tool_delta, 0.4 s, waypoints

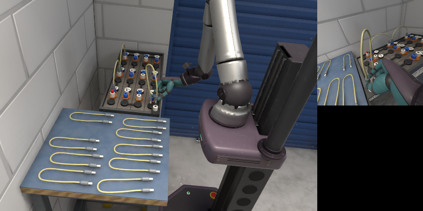R 55 705 977, -52 67 -53, -71 2 71, 3, tips 15 35 124, 16 59 125, 6 45 63, -10 43 56, -22 42 51. Base. Camera 792, 5 61 79, 100 -9 0

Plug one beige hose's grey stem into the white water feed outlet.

R492500508499501498497t501512497i502487495m500500500r500500500l500500500
